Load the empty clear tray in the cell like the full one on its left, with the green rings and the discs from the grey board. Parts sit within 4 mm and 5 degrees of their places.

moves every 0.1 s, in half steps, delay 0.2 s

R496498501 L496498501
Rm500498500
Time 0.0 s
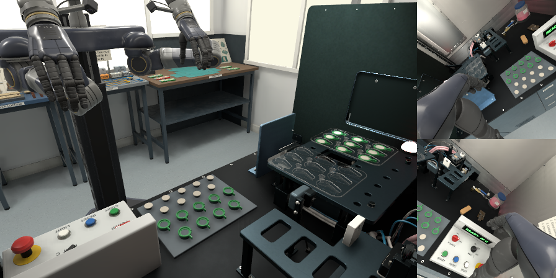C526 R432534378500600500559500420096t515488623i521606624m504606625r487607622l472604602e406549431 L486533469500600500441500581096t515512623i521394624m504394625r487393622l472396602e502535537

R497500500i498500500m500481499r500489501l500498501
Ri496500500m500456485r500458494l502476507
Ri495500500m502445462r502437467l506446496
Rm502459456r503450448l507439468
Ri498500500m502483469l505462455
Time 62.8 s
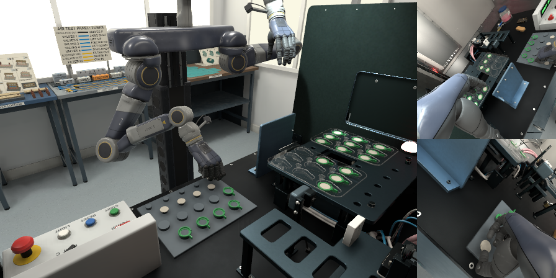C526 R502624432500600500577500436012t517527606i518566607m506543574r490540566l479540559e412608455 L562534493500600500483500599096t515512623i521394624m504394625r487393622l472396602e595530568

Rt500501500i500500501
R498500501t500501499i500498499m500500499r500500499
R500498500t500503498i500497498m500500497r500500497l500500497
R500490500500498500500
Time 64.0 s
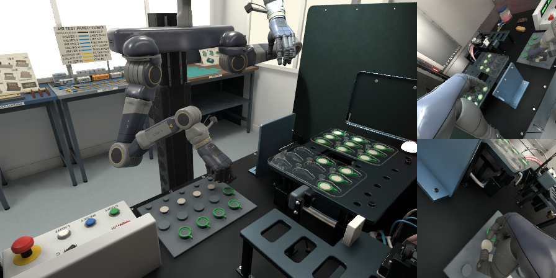C526 R513620419499600501583501445010t517529607i518564608m507543567r490540559l478541554e427609445 L562534493500600500483500599096t515512623i521394624m504394625r487393622l472396602e595530568

R505510491m500501499r500501499l500501499
hold
hold
hold
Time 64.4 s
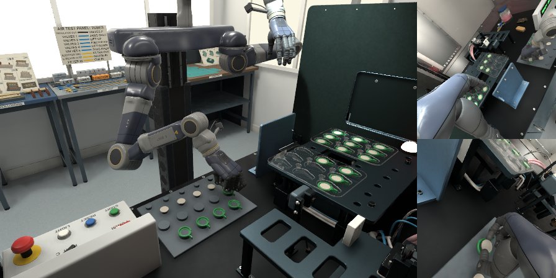C526 R517623414500600500585500448010t517529607i518564608m507544565r490541558l478541552e427609443 L562534493500600500483500599096t515512623i521394624m504394625r487393622l472396602e595530568

Rr500501499
Rt500502499i500498499
Rt500499500i500501500r500499500
Rt500498500i500502500r500499501
Rt500496501i500503500
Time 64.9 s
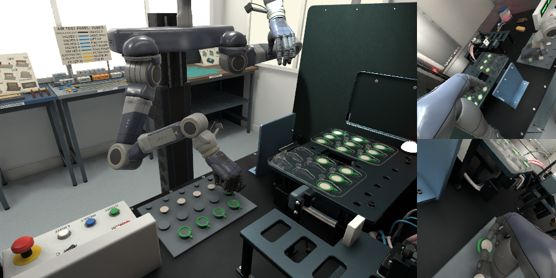C526 R517623414501600500585499448010t517529607i518564608m507544564r490542557l478542552e427609443 L562534493500600500483500599096t515512623i521394624m504394625r487393622l472396602e595530568

Rt499493500i499508500m500499503r500500502l500499502
Rm500500506r500499504l500498503
Rm500500506l500499502
Rm500500506r500498503l501498503
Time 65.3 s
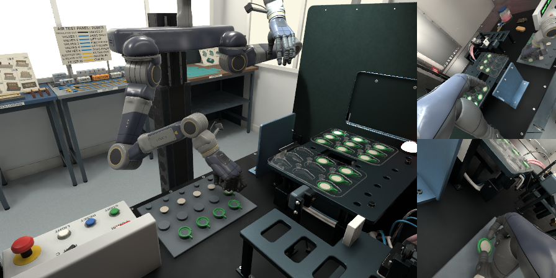C526 R517622414501600500585499448018t517523607i517570608m507544566r490541559l478541553e427609443 L562534493500600500483500599096t515512623i521394624m504394625r487393622l472396602e595530568

R498502501r500500502l501498503
R500506500r500500502
R500506500m500500501r500500502l500500502
R498504501r500500502
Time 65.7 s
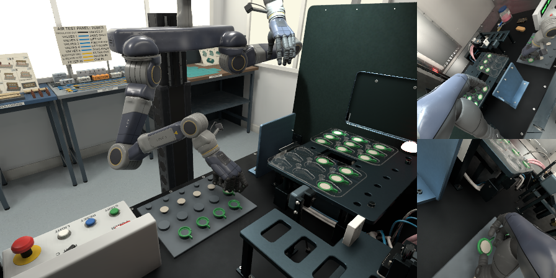C526 R517623414501600500585499448022t516521607i517573608m507543573r490540563l479538557e427609443 L562534493500600500483500599096t515512623i521394624m504394625r487393622l472396602e595530568

hold
Rr500501501l500501501
R498498501t500501500i500499500
Rt501505500i501495500l500500501
